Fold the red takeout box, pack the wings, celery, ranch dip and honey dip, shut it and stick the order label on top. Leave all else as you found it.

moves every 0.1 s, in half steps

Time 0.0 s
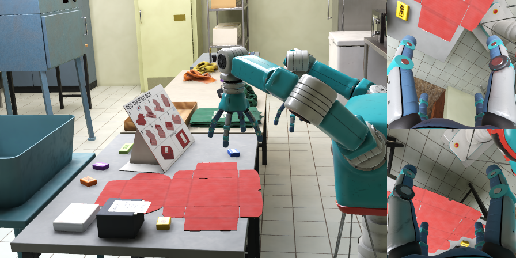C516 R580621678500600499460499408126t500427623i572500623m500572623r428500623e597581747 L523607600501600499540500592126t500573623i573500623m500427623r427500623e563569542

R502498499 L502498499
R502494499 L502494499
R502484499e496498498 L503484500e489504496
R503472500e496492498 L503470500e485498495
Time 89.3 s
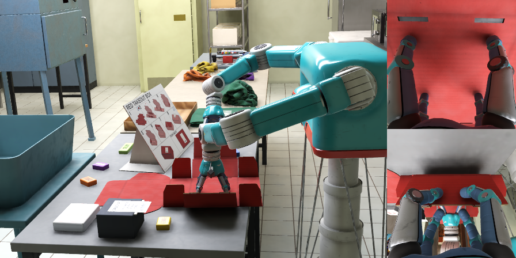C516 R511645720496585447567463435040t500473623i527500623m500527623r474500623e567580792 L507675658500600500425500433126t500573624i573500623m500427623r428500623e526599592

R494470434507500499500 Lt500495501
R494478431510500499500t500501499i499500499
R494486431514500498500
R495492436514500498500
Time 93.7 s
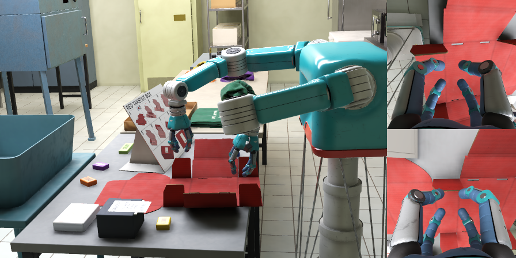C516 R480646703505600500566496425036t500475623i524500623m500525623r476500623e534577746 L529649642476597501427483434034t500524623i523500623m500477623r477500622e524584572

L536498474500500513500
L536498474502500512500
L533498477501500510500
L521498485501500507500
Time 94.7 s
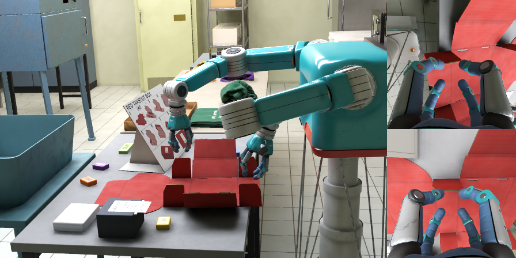C516 R480646703505600500566496425036t500475623i524500623m500525623r476500623e534577746 L537649636466594502429476434036t500525623i524500623m500476623r475500623e525586570

R506494500
hold
L503498500
hold
hold
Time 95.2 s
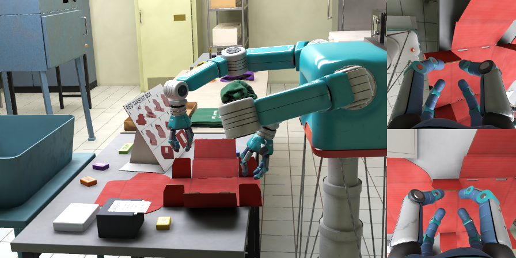C516 R481646703505600500566497425036t500475623i524500623m500525623r476500623e535577746 L538648636466594502429476434036t500525623i524500623m500476623r475500623e525586571

R502516499 L504518499500500503500
R501536502 L504536499501500507500
R501544502 L503542500499500508500
R501542502e499522490 L503544500499500508500
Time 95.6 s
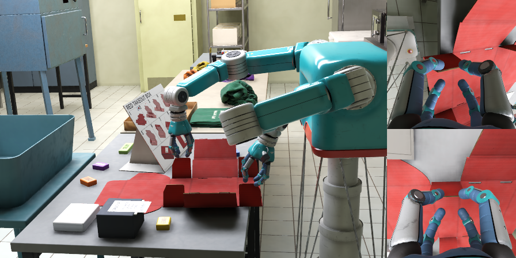C516 R481653704505600500566496425036t500475623i524500623m500525623r476500623e535581745 L538655636463593502430473434036t500525623i524500623m500476623r475500623e525591572

R501542502e500518487 L503544500501500507500
R501538502e499524490 L502538499501500507500
R501524502e500518494 L502522499
L503506500
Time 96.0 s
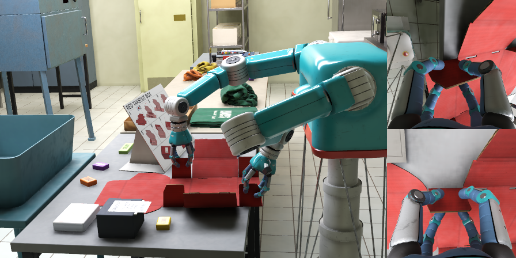C516 R481661704505600500566496425036t500475623i524500623m500525623r476500623e535585743 L538663635459591502431470434036t500525623i524500623m500475623r475500623e527597573

hold
hold
Rt500505500i496500500m500495500r504500500 Lt500496500i496500500m500504500r503500500
Ri495500500m500494500r505500500 Lt500495500i495500500m500505500r504500500
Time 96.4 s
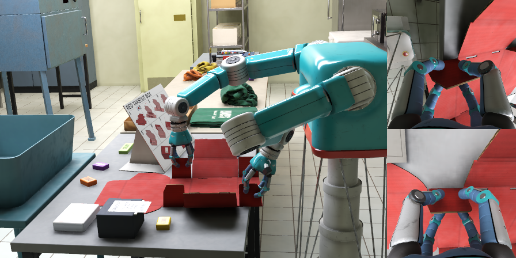C516 R481661704505600500566497425032t500478623i523500623m500523624r477500623e535585743 L538663636458591502431470434033t500523623i523500623m500477623r476500623e527597573

Rt500506500i495500500r505500500 Lt500495500i495500500r504500500
Rt500506500i495500500m500494500r505500500 Lt500495500i495500500m500505500r504500500
Rt500506500i495500500m500494500r505500500 Lt500495500i495500500m500505500r504500500
Rt500506500i495500500m500494500r505500500 Lt500495500i495500500m500505500r504500500
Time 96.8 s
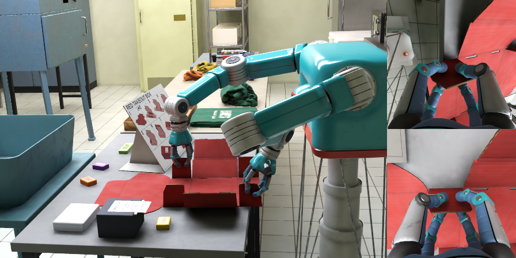C516 R481661704505600500566497425020t500484623i518500623m500517624r482500623e535585743 L538663636458591502431470434022t500517623i518500623m500482623r480500623e527597573

Rt500506500i495500500m500494500r505500500 Lt500495500i494500500m500505500r504500500
Rt500506500i494500500m500494500r506500500 Lt500495500i494500500m500505500r504500500
Rt500506500i494500500m500494500r506500500 Lt500495500i494500500m500505500r505500500
Rt500506499i494500499m500493499r506500499 Lt500495500i494500500m500505500r505500500
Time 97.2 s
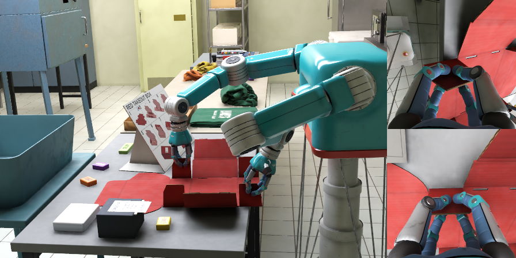C516 R481661704505600500566497425006t500491624i511500624m500511624r489500624e535585743 L538663636458591502431470434010t500511623i511500624m500488623r485500623e527597573

Rt500501499i494500499m500498499r506500499 Lt500495500i494500500m500506500r505500500
Ri494500500r501500500 Lt500495500i494500500m500506500r505500500
Rt500508496i491500496m500488494r510500495 Lt500500499i498500499m500501499r505500500
Rt500521487i476500481m500471480r526500481 Lt500498498i496500498m500503498r502500499
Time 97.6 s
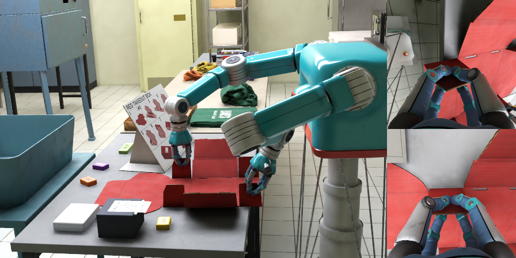C516 R481661704505600500566497425004t500492623i508500624m500509624r491500624e535585743 L538663636458591502431470434007t500509624i509500625m500489624r489500624e527597573

Rt500529477i465500464m500461463r537500464 Lt500486491i479500486m500521487r517500489
Rt500530474i463500460m500460459r538500460 Lt500475482i465500471m500535472r531500474
Ri464500462r537500462 Lt500469474i459500456m500541458r538500462
Rt500529475 Li460500457m500540459r536500464
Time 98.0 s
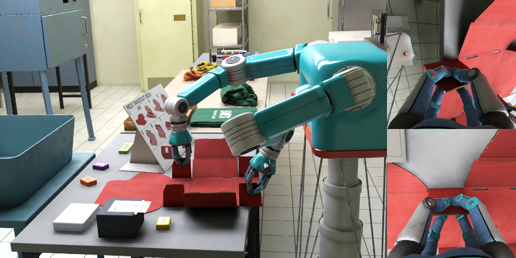C516 R481661704505600500566496425000t500494622i507500622m500508623r492500622e535585743 L538663636458591502431470434001t500506622i506500623m500492623r492500622e527597573

hold
Lt500472476
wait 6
R508492501502500509500 L489490499499500493500
R518490500501500517500 L476484502498500486500
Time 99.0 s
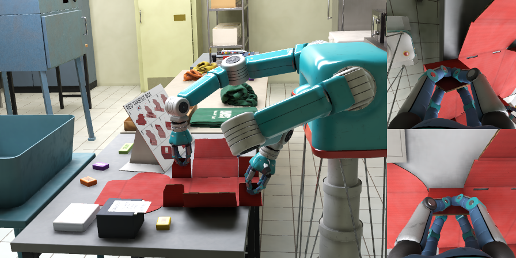C516 R481661704504600500566497425000t500494622i507500622m500508623r492500622e535584745 L538663636459591502431471434001t500506622i506500623m500492623r492500622e526596572

R524490498501500520500 L470482505500500484500
R527492495500498518500 L468484506500500484500
R528492492500498518500 L463486506500498484500
R529494491500498518500 L461488507501498486500
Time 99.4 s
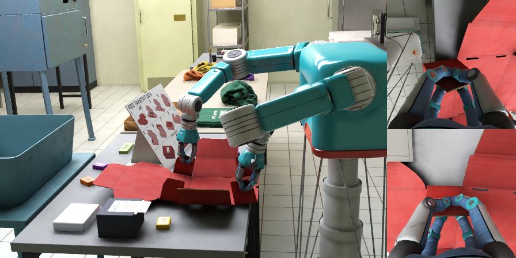C516 R485659705487599502565510424001t500494622i507500622m500508623r493500622e537580753 L531661636474596501426480435000t500506622i507500623m500493623r491500622e526589569

R532498488499498517500 L459492511501498486500
R535498486499498517500 L459494511502496487500
R535500486497496518500 L457498511502496487500m501538460r537500462
R535502483496496517500 L458502509502496487500
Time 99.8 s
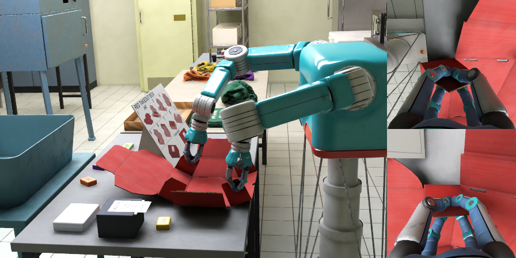C516 R489659705471596504561522424001t500494623i506500622m500508624r493500622e539578758 L524661636487599499424489436000t500506622i508500624m500493623r491500622e525587568

R535504483496496514500 L459508511502496487500
R534506481496494514500 L458516509502494487500
R533510480497494515500 L460524508502494487500
R536512480497494515500 L464534507502494487500
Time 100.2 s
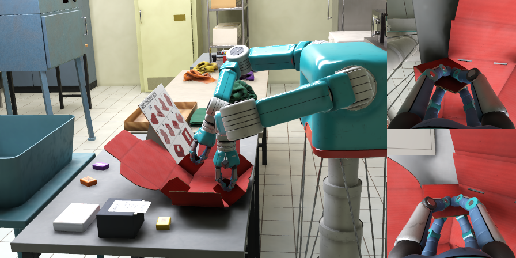C516 R493660705457590506557532424002t500493623i506500622m500509624r493500622e540579761 L517661637500600498423499436000t500506622i508500624m500494622r491500622e525586569

R536516480496492514500m500459457r537500462 L471542506502496487500
R533520483496492511500 L478546505502496487500
R531524487498494513500 L487536503502496493500
R529528491499496514500
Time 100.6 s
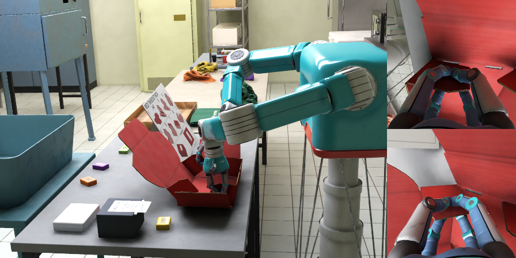C516 R497661703444583505553540425001t500494622i506500622m500509624r493500622e541583762 L512666638510599499424507435000t500506622i508500624m500494622r491500622e525590572

R529532491498496513500e505534496
R528536492499496511500e505534496
R523540493499496511500
R520542493499496511500
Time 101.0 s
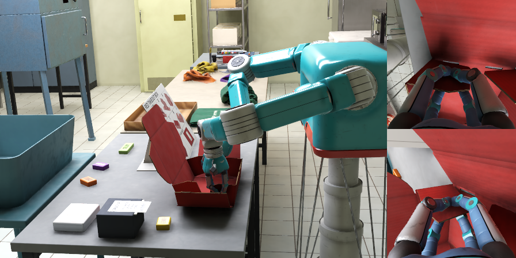C516 R502664703432573506546549426001t500494622i506500622m500509624r493500622e542589762 L512666638510599499424507435000t500506622i508500624m500494622r491500622e525590572

R516542494498498513500
R512540495499498511500
R507532496498496504500
R500524497
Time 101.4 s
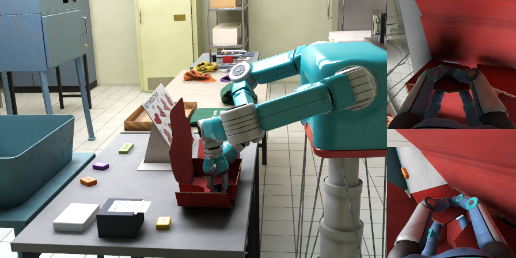C516 R504667702424565506540554426001t500494622i506500622m500509624r493500622e543596761 L512666638510600499424507435000t500506622i508500624m500494622r491500622e525590572

hold
hold
Lt500484489i474500482m500523483r522500484
Lt500499500i499500500m500501500r501500500
Lt500501500i501500500m500499500r498500500
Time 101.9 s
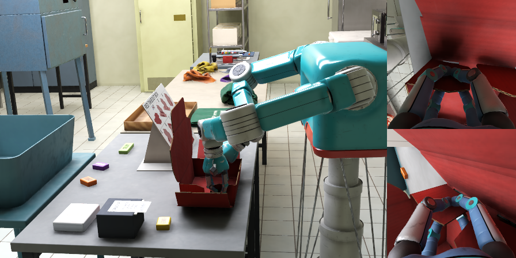C516 R504667702425566506541553426001t500494622i506500622m500509624r493500622e543596761 L512666638510600499425507435000t500507623i508500624m500493622r491500623e525590572

Lt500503500i503500500m500497500r497500500
Lt500503499i504500499m500497499r497500499
Lt500508500i509500499m500492500r492500500
Lt500512500i512500499m500488500r488500500
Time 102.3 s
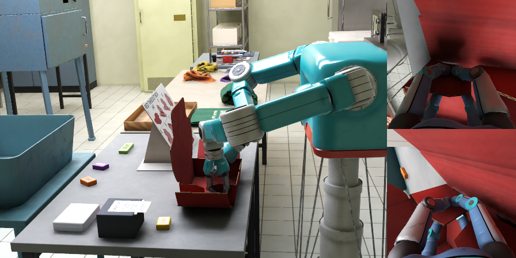C516 R504667702425566506541553426001t500494622i506500622m500509624r493500622e543596761 L512667638509600499425506434007t500510622i512500623m500490622r488500622e525591572

Lt500509500i511500499m500490501
Lt500504500i505500500m500495501r497500501
Li500500501
Lt500500501
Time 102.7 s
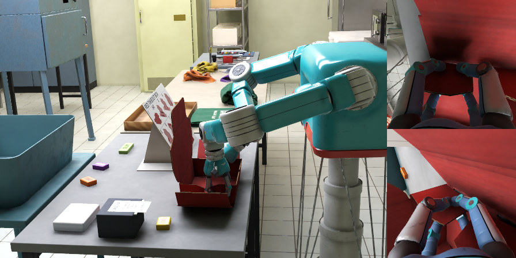C516 R504667702425566506541553426001t500494622i506500622m500509624r493500622e543596761 L513668638509600499425506434026t500520623i521500623m500480623r479500623e525591572

Li498500500
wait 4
L497500500
L494500500
L494500500
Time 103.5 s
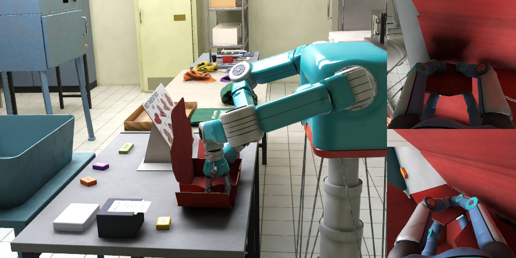C516 R504667702425566506541553426001t500494622i506500622m500509624r493500622e543596761 L512668638509600499425506434026t500520623i520500623m500480623r480500623e525591572

hold
hold
L493464501500506503500t500507500i507500500m500493500r493500500
L487428498500510506500t500510500i509500500m500490500r491500500e492450491
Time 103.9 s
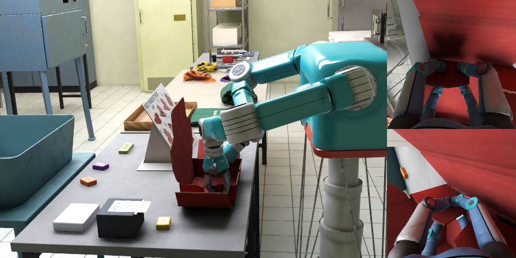C516 R504667702425566506541553426001t500494622i506500622m500509624r493500622e543596761 L511662638507600499423505437032t500523624i522500623m500478623r477500623e525589572

L484414487501510507500
L482422473505510506500i505500500m500495500r495500500
L479444442508506503500
L479464413511502501500
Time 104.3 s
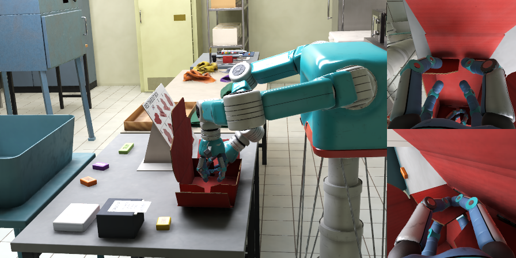C516 R504667702425566506541553426001t500494622i506500622m500509624r493500622e543595761 L508648629503600503419505441045t500529623i529500623m500471623r471500623e526579563

L478474400516500500500
L476476397516500500500
L471488398517500499500e556486415
L464502405521500497500e554496430
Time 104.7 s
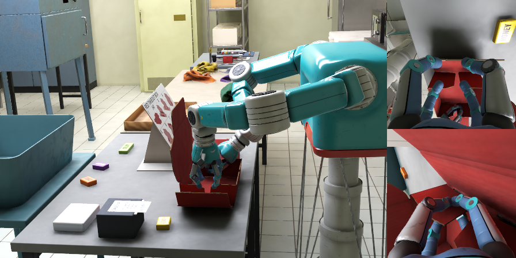C516 R504667702425566506541553426001t500494622i506500622m500508624r493500622e543595761 L502644607503599517419513442045t500530623i529500623m500471623r471500623e537575541

L452530422529500497500e542520451
L445552442531500497500
L463540469519500497500
L485512492
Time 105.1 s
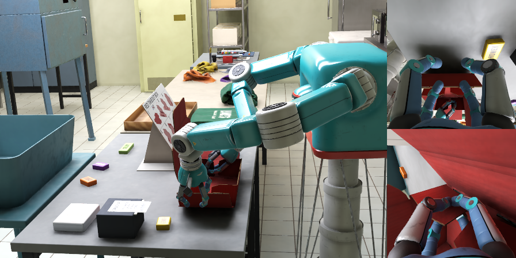C516 R504668702425566505542553426001t500494622i506500622m500508624r493500622e543596761 L494652597506594533420524445045t500530623i529500623m500471623r471500623e544581534

hold
hold
L498500501500500500500
hold
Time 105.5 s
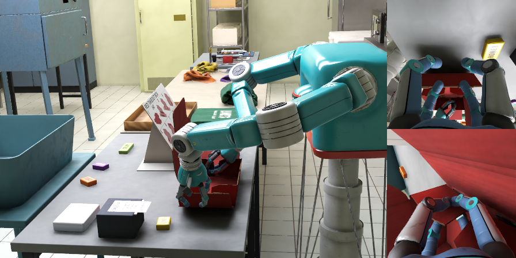C516 R504668702425567505542553426001t500494622i506500622m500508624r493500622e543596761 L494652597505594533420524445045t500530623i529500623m500471623r471500623e544581535

L503510503
L511526507500498500500
L511530517500496500500
L508518528
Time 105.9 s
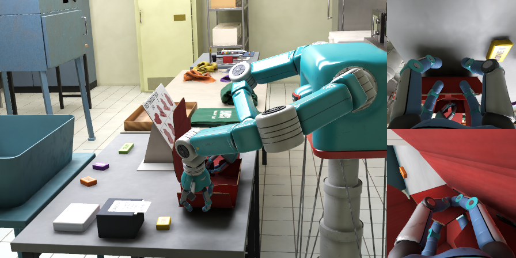C516 R504668702425566505542553426001t500494622i506500622m500508624r493500622e543596761 L496657599505594534421524444045t500530623i529500623m500471623r471500623e544583535

L504496536
L504476539
L505466540
L504466541
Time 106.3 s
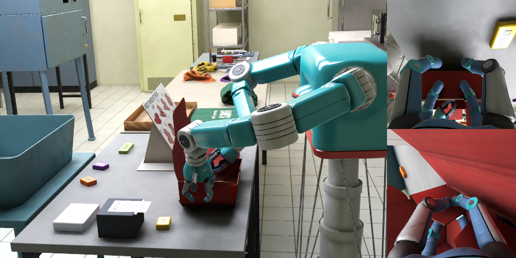C516 R504668702425566505542553426001t500494622i506500622m500508624r493500622e543596761 L497652608505594533421524444045t500530623i529500623m500471623r471500623e541582538

L504470544
L504474544
L505476546e480486525
L505480549
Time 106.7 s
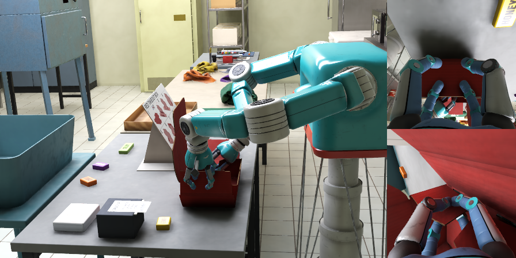C516 R504668702426567505542552426001t500494622i506500622m500508624r493500622e543595761 L498646618505594533421524444045t500530623i529500623m500471623r471500623e537580542

L505490549
L505504543
L504514539
L503524534
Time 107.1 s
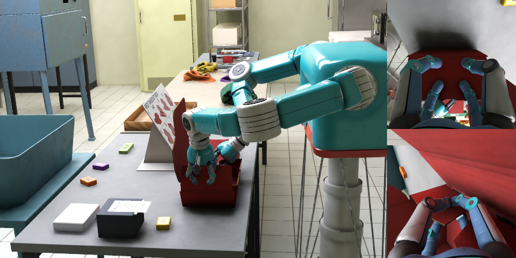C516 R504668702426567505542552426001t500494622i506500622m500508624r493500622e543595761 L500647627505594533421524444045t500530623i529500623m500471623r471500623e533581548

L502524533497500500500
L503516534490500501500
L504512536486500502500m500499501
L504512536483500501500
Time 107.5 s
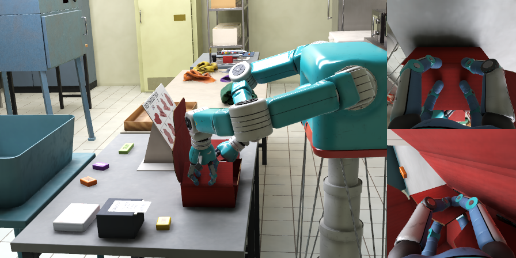C516 R504668702426567505542552426001t500494622i506500622m500508624r493500622e543595761 L501651634504596526421519442045t500530623i529500623m500471623r471500623e529583556

L503514531479500503500r499500500
L501516528477500504500
L501518526474500504500
L501520523471500503500m500497501r498500501
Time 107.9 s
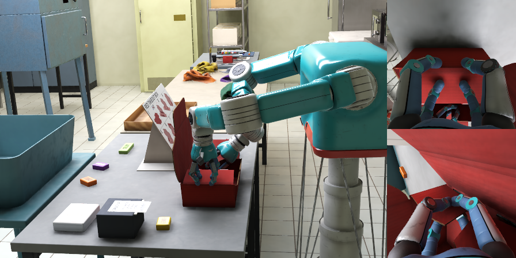C516 R504668702425566505542553426001t500494622i506500622m500508624r493500622e543595761 L502654639502599511420508440043t500530623i529500623m500473623r472500623e525582568

L500526516476500502500
L500536506488500502500m500495501r497500501
L500546500m500494502
L497550497m500493502r497500501
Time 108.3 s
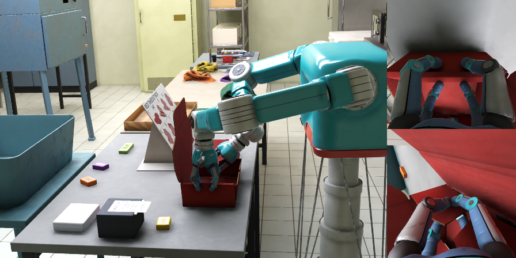C516 R504668702425566505542553426001t500494622i506500622m500508624r493500622e543595761 L502661641500600500420500440046t500530623i529500623m500470623r470500623e523584576

L497548497m500495502r499500500e502522509
L499546496r501500500
L500534497t500499500r503500500
L499518496m500501500
